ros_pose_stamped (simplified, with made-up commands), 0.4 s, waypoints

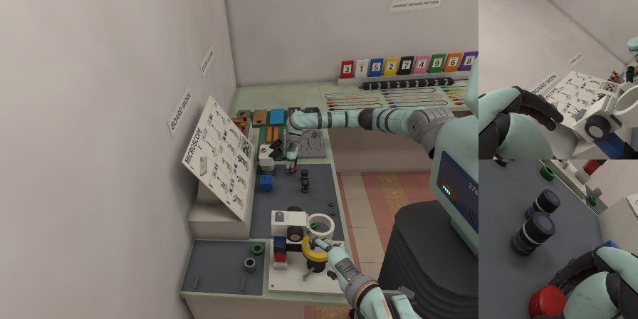R 438 -483 822, 0 0 -100, 50 87 0, 32, tips 13 16 105, 17 60 106, 4 60 106. L 486 126 1071, 27 -58 -77, -31 70 -64, 54, tips 12 -6 105, 17 -73 105, 3 -73 105. Base. Camera 623 505 1681, 3 -79 -62, -99 5 -12
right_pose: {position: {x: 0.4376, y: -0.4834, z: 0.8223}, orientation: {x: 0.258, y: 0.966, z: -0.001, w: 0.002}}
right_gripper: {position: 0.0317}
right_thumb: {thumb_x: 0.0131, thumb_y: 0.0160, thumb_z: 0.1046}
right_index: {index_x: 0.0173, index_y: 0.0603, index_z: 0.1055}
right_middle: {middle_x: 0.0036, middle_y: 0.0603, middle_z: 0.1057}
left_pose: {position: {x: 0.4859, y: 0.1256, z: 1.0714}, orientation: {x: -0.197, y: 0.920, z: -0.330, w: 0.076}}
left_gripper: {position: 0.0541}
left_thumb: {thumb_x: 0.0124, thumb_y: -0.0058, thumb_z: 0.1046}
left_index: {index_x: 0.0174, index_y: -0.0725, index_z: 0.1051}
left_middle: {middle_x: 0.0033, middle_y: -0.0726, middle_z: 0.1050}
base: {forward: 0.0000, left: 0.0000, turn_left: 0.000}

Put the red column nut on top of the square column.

right_pose: {position: {x: 0.4410, y: -0.4739, z: 0.8737}, orientation: {x: 0.259, y: 0.966, z: 0.000, w: -0.003}}
right_gripper: {position: 0.0138}
right_thumb: {thumb_x: 0.0139, thumb_y: 0.0339, thumb_z: 0.1006}
right_index: {index_x: 0.0173, index_y: 0.0507, index_z: 0.1036}
right_middle: {middle_x: 0.0036, middle_y: 0.0547, middle_z: 0.1036}
left_pose: {position: {x: 0.4860, y: 0.1251, z: 1.0713}, orientation: {x: -0.197, y: 0.920, z: -0.330, w: 0.076}}
left_gripper: {position: 0.0542}
left_thumb: {thumb_x: 0.0126, thumb_y: -0.0055, thumb_z: 0.1045}
left_index: {index_x: 0.0173, index_y: -0.0727, index_z: 0.1051}
left_middle: {middle_x: 0.0034, middle_y: -0.0724, middle_z: 0.1050}
base: {forward: -0.0002, left: -0.0001, turn_left: 0.000}
